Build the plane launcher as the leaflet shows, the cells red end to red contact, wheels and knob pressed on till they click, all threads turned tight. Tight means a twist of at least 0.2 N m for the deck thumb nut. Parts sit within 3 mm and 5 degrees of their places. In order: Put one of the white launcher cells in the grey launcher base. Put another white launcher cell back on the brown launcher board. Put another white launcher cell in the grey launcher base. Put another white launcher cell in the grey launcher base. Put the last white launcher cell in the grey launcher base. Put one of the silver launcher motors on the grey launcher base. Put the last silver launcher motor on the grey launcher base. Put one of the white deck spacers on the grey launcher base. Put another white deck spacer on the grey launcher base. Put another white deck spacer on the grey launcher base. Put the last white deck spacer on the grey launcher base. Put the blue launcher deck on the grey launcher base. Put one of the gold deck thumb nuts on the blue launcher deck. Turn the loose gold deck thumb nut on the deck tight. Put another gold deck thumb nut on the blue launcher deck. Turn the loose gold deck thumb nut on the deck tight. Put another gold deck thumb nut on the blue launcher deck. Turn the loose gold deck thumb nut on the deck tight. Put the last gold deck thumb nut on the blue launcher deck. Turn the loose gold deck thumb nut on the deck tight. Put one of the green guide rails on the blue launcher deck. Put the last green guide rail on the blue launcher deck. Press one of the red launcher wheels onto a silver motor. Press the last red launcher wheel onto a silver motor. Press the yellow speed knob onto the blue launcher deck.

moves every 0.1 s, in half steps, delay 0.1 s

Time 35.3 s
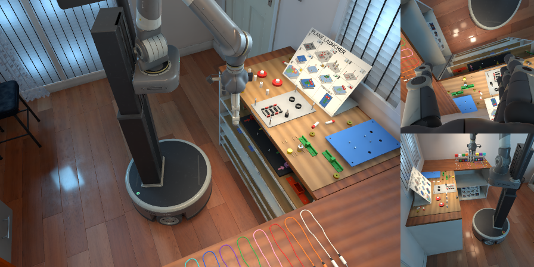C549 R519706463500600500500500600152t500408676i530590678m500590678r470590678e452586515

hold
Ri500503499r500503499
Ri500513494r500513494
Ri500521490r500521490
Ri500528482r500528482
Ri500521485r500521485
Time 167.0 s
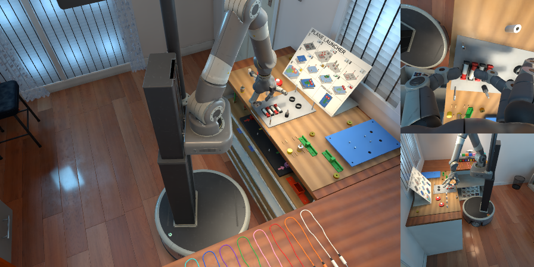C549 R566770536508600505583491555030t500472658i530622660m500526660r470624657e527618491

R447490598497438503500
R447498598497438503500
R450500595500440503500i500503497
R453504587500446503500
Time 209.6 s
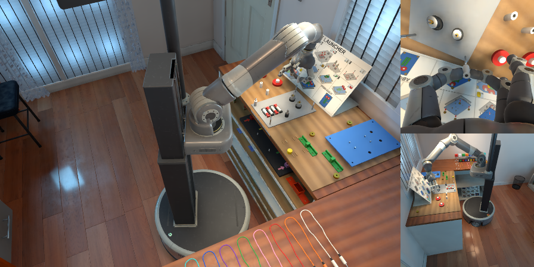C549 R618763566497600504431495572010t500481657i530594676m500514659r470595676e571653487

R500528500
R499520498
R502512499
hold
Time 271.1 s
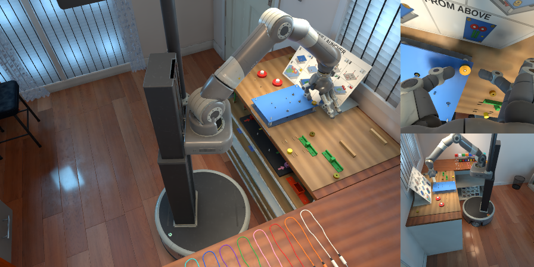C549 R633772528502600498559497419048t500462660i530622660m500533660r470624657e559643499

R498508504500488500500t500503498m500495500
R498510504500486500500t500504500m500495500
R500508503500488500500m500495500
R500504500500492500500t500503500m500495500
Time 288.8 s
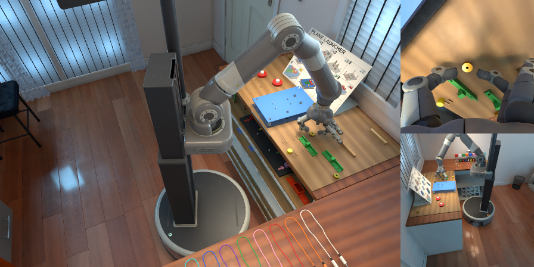C549 R621781486500600501592500461038t500468658i530623659m500530660r470625657e560635471

R503526503
R500522500
R499514498
R500508500
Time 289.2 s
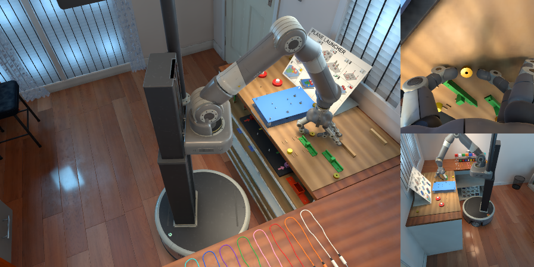C549 R622786486499600500593501462038t500468658i530623659m500530660r470625657e563638472

hold
hold
Rt500504500i500502498m500496500
Rt500505500
hold
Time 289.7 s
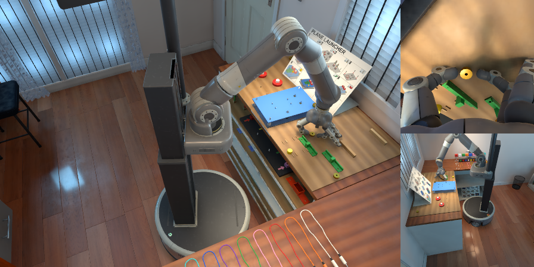C549 R622787486500600500593500462036t500469658i530622659m500529660r470625657e564639473

Rt500504500m500496500
Rm500496500
Rm500496501
Rt500503500m500496501
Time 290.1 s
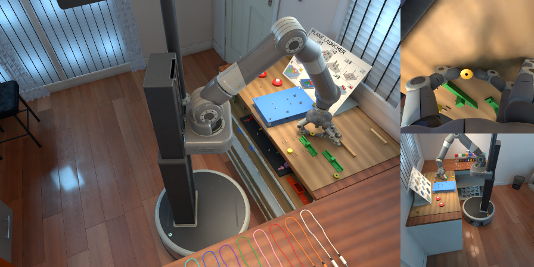C549 R622787486500600500593500462027t500473658i530622660m500524659r470625657e564639473

Rt500503500m500496500
Rt500504500m500495500
Rt500504500m500495500
Rt500500499m500499499
Rt500501499i500501499m500496498r500497502
Rt500503497i500497502m500493496r500493506
Ri500493506r500493506
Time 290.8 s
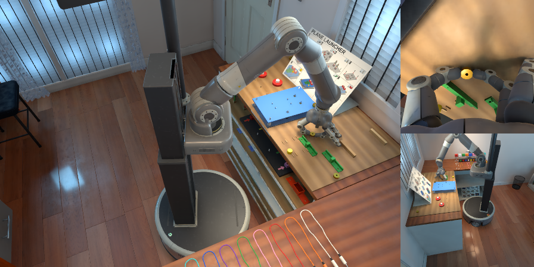C549 R622787486500600500593500462021t500476658i530621660m500520660r470623659e564639473

Rt500505498i500491507m500492497r500492506
Ri500491507r500492506
R497500500i500491507r500492506
R494490502500500503500r500492506
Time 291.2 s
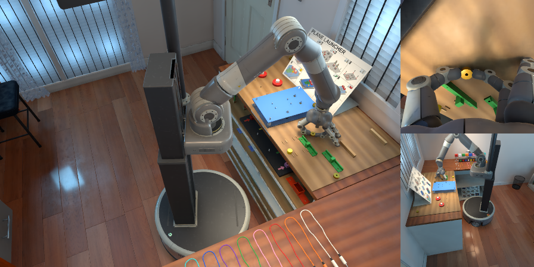C549 R622786486501600500593499462019t500476657i530617664m500519660r470617663e564639473

R488478505i500492506r500492505
R469466513r500492505
R450460522501498502500r500492505
R427456531r500492505
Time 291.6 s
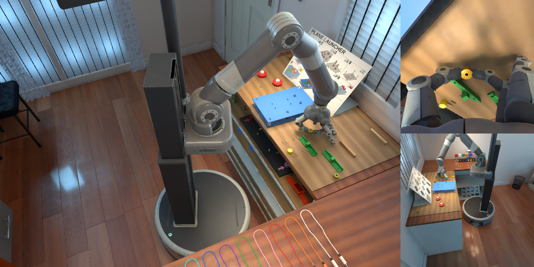C549 R617781488500600500593500462019t500476657i530609670m500519660r470607670e560635473

R413454537498496501500r500492505
R408454540
R406456541500498503500
R406458541500498503500
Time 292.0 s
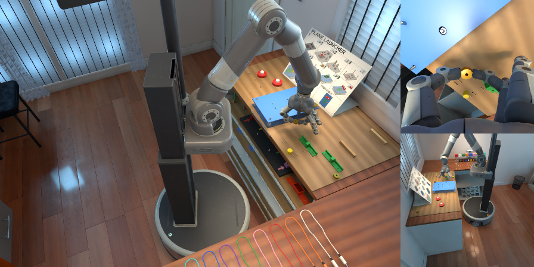C549 R598771496500600499593499464019t500476657i530608670m500519660r470599675e545623476

R406460541500496503500
R413468537
R428478530501498502500
R450492519
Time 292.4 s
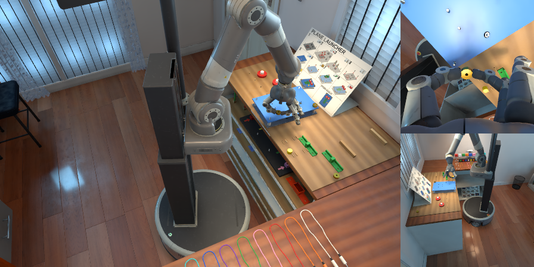C549 R578763505500600499594500467019t500476657i530608670m500519660r470598675e528615477

R469504510
R486510502
R496510498
R497508497
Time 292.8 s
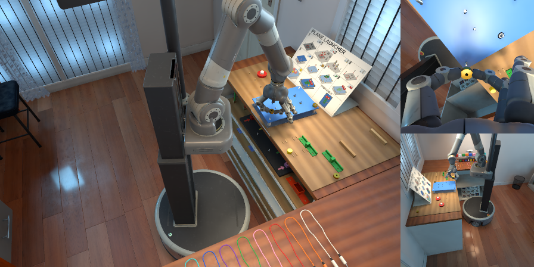C549 R572764506500600500594500467019t500476657i530608670m500519660r470598675e524613477

R499506496
hold
R500502497
hold
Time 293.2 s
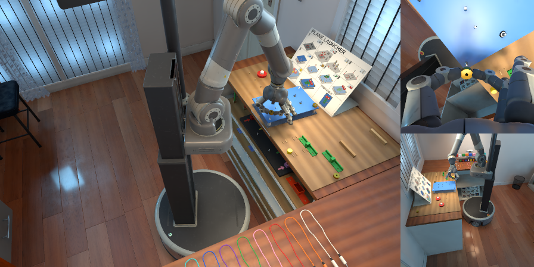C549 R572765506499600500594501467019t500476657i530608670m500519660r470598675e525614477

R500502500
hold
hold
hold
R498510501499498498500
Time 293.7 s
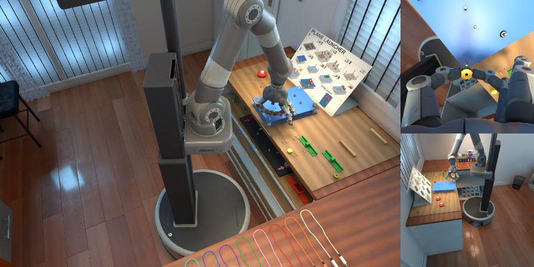C549 R572765506499600500594501467019t500476657i530608670m500519660r470598675e526614477

R498522504
R498528504500500497500
R500526500500500497500
R500520497
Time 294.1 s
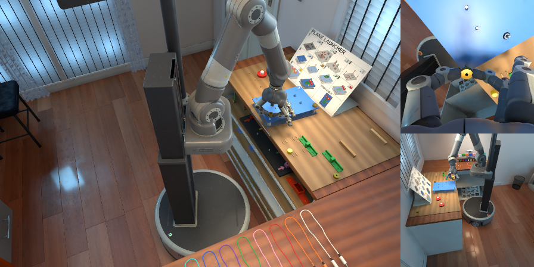C549 R572769506501600499595499468019t500476657i530608670m500519660r470598675e528615480

R500516500
R500512500
R500508500
R500504500
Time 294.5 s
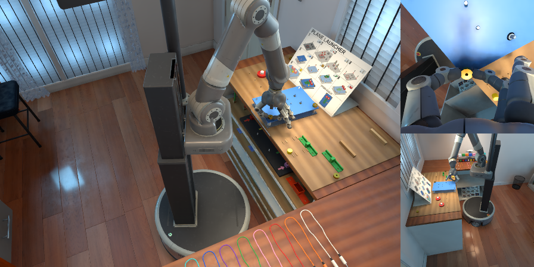C549 R572773506501600499595499468019t500476657i530608670m500519660r470598675e532617482

hold
hold
Rt500503499m500494497r500501499
R498496501t500501500m500498499r500500499
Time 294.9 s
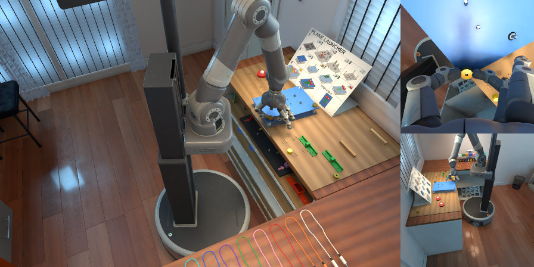C549 R572774506501600499595499468019t500476657i530608670m500519660r470598675e532617482

R498494501t500499500m500501500r500501500
R500494500t500498500m500502500r500500501
Rt500496499m500503499r500500501
R503496500t500495500m500504500
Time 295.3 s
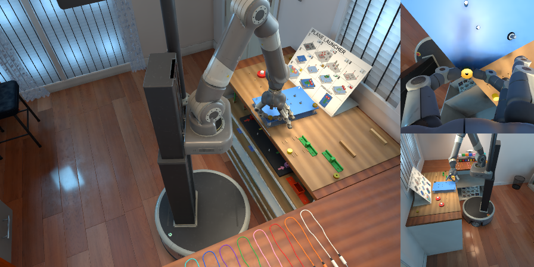C549 R572773506501600499595499468023t500475658i530608670m500521660r470600675e531617481

R504496499t500488500i500508494m500512500r500512492
R506496498t500487507i500507495m500519511
R507496496t500479517i500507495m500519516r500520486
R507496496t500479517i500508493m500521515r500516488
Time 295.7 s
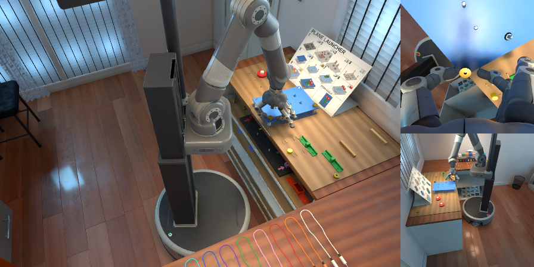C549 R573772506501600499595499468048t500464661i530614666m500535666r470609669e531617481

R506496498m500513509
R506496498499500498500i500508493r500507494
R506496498m500503501
R506496498
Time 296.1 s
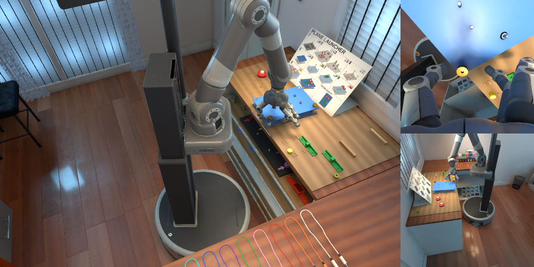C549 R574771505502600499595498468085t500444677i530618663m500552678r470623659e531617481

R506496498
R506496498i500505496r500501499
R506496498
R506496498i500503497
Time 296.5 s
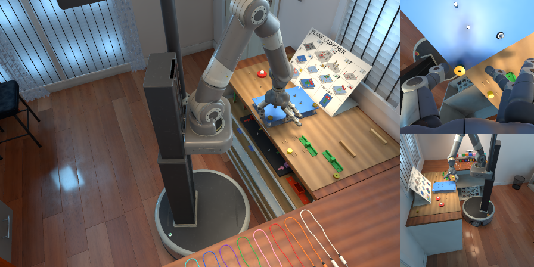C549 R576770505502600499595498468084t500445676i530623658m500553678r470624657e531616480

R506496498499500498500i500501499
R506496498
R506496498
R507498496
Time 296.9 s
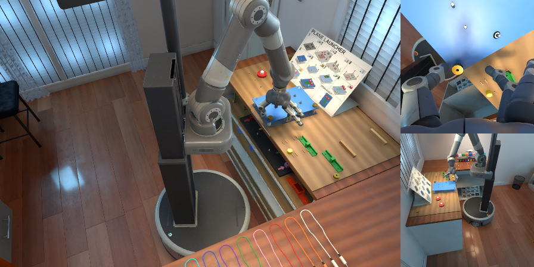C549 R577770504502600498595497468084t500445676i530625657m500553678r470625657e531616480

R513500494
R520500496
R526500506
R536500517
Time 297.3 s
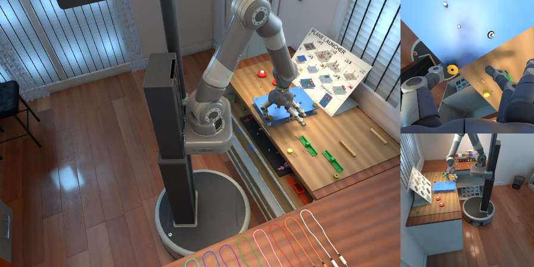C549 R580770504502600498595497468087t500442676i530625657m500553678r470625657e532617480

R543500516t500505500
R544500505t500508500
R532500488t500510501
R517500477t500509500
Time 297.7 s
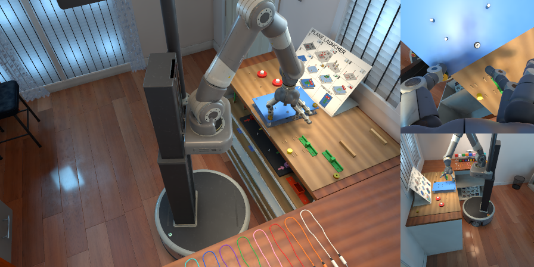C549 R588770506502600498595497468087t500442675i530625657m500553678r470625657e536619481

R502500472t500507500
R488500468
R474500467
R461502473t500497501
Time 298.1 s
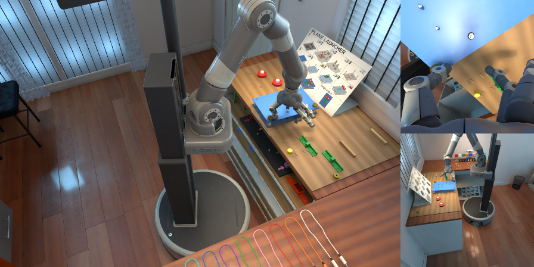C549 R589769501503600499594497467076t500453675i530625657m500553678r470625657e536619479

R456502482t500493501
R456502495t500488501
R462502511t500484501
R475502524500500500500t500482501
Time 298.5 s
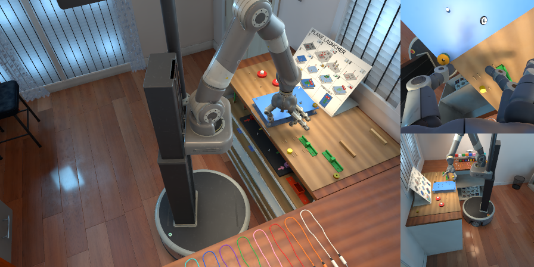C549 R581769497502600499595497468074t500455676i530625657m500553678r470625657e532616477

R495500531t500485500
R510500533t500490500
R523500530t500496499
R531502524t500503500
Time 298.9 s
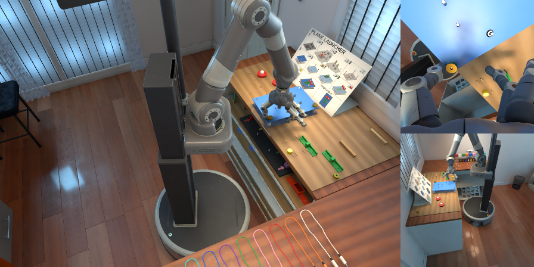C549 R581769504503600498595497468091t500438676i530625657m500553678r470625657e532617479

R536500514t500507500
R538500504t500509500
R531500490t500510500
R519500479t500510500
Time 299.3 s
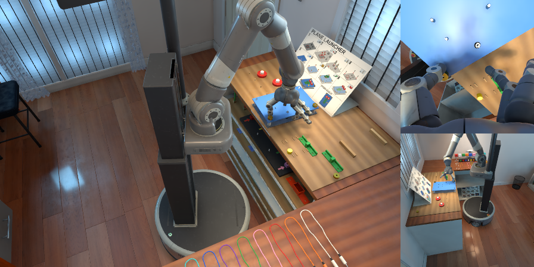C549 R588770507502600498595497468089t500440676i530625657m500553678r470625657e536619481

R504500471t500508500
R487500466t500506500
R473500465t500502500
R461500470t500498500
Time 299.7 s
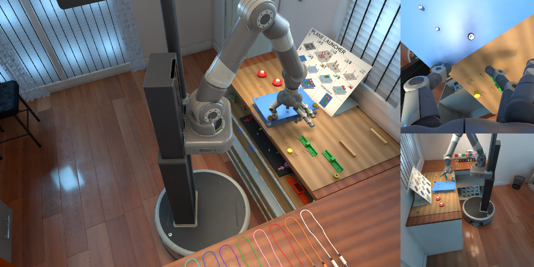C549 R589769501503600499594497467076t500453675i530625657m500553678r470625657e536619479

R455502481t500493500
R455502494t500489501
R461502510t500485501
R475502524t500482501
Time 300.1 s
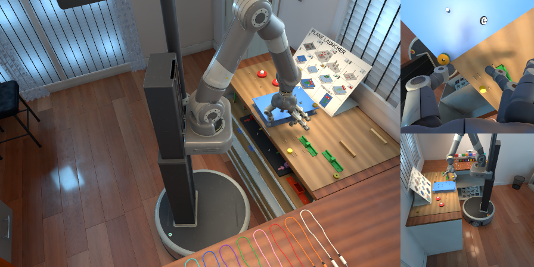C549 R581769497503600499595497468073t500456675i530625657m500553678r470625657e532616477

R495502531t500484500
R510500533
R523500530
R531500524t500501500
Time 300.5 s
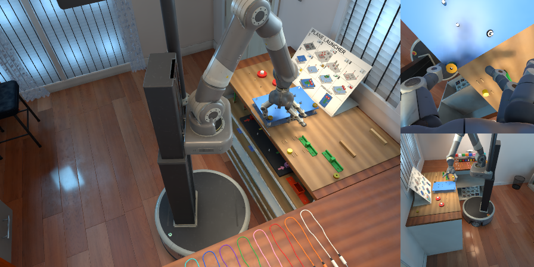C549 R581769504503600498595497468091t500439675i530625657m500553678r470625657e532617479

R536500514t500504501
R537500503t500507501
R529500491t500509501
R519500479t500510500
